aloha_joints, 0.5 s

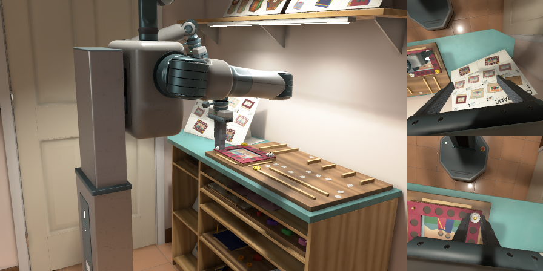R joints 83 -10 -98 90 -97 83 -80, 461 200 52, 0 0 -100, 0 100 0, 30. L joints 107 78 -84 117 93 -95 39, 524 465 314, 30 0 -95, 1 100 0, 128. Torso joints 755. Base. Camera -429 -1198 524, 48 84 -25, 87 -50 2
[1.868, 1.356, -1.467, 2.043, 1.615, -1.655, 0.682, 1.00, 1.453, -0.167, -1.714, 1.563, -1.690, 1.447, -1.398, 0.23, 0.755, 0.000, 0.000, 0.000]

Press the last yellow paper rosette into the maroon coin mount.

[1.870, 1.356, -1.466, 2.045, 1.617, -1.658, 0.684, 1.00, 1.452, -0.167, -1.716, 1.567, -1.692, 1.446, -1.394, 0.31, 0.755, 0.000, 0.000, 0.000]
